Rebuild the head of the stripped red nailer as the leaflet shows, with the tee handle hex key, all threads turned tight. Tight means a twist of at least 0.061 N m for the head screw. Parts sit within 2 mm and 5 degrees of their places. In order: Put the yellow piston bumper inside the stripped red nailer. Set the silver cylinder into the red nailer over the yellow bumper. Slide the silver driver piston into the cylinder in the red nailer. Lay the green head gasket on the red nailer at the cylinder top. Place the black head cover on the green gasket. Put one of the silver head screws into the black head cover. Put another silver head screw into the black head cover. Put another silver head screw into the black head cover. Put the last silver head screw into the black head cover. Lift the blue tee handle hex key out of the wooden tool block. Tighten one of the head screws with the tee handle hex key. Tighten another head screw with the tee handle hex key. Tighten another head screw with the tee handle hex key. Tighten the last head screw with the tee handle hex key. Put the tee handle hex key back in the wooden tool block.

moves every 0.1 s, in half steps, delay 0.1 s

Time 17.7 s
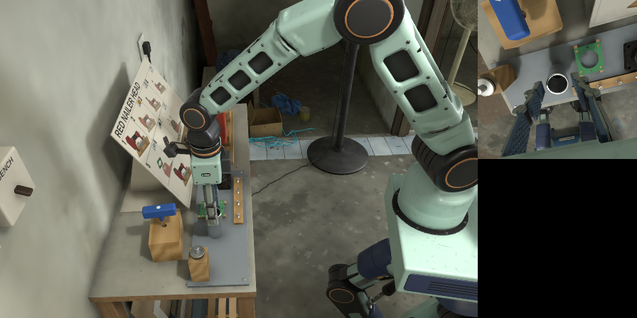C539 R476670415500600500497500600041e542545396

hold
hold
hold
hold
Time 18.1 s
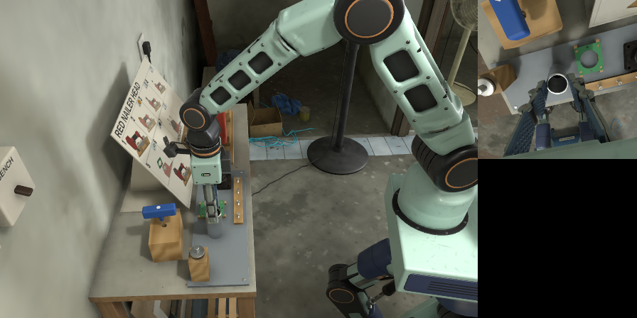C539 R476670415500600500497500600039e542545396

R500488500
R500472504
R500450518
R498434535e521484505
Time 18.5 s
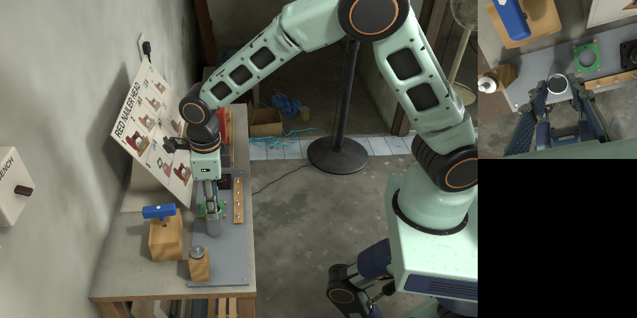C539 R476664417499600500497500600039e545543397

R498432557e515488512
R496440574e510494524
R497444585
R498444582
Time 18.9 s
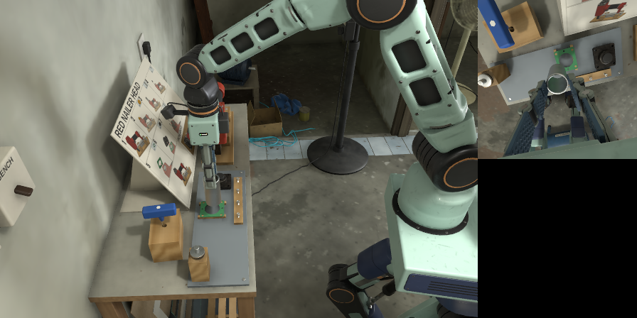C539 R475650432500600499497501600039e548541401

R498444582
R498444582502500499500
R497442585
R497442585
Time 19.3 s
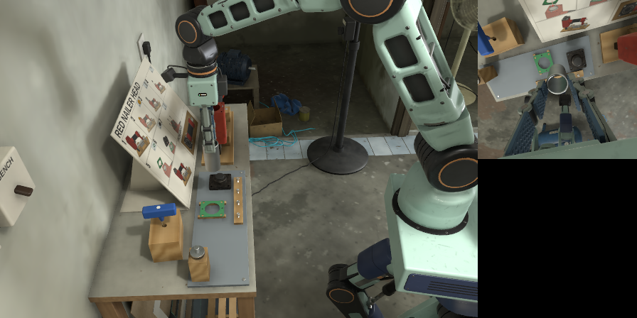C539 R474637451500600500497500600039e547542408

R498444582
R498444582
R496446583
R495450586
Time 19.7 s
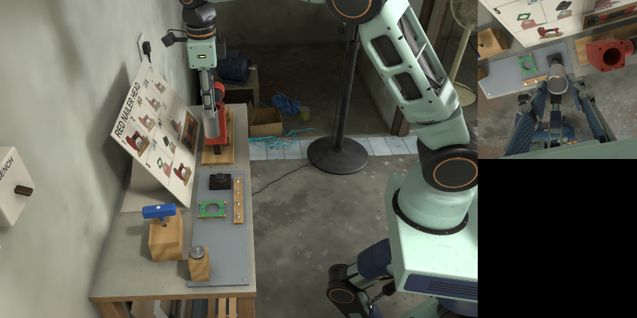C539 R474625469500600500497500600039e543546416

R496464592500498500500
R496482597
R497496590
R497502576
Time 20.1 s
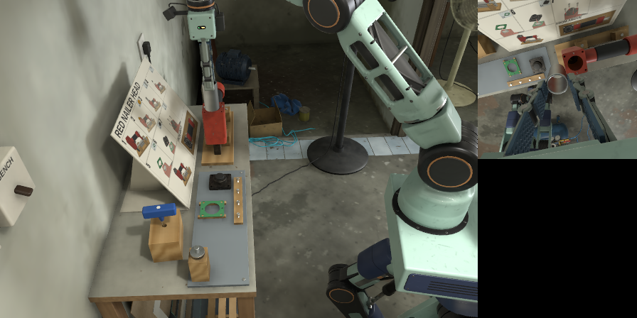C539 R473619489501600499496501600039e537556431

R497510551
R499518528
R498512510
hold
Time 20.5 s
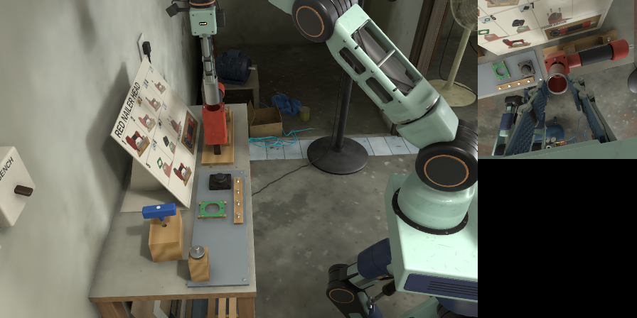C539 R472622497500600499496501600039e535561436

R500500500
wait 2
R500502500
R500506500
R500508500501500502500
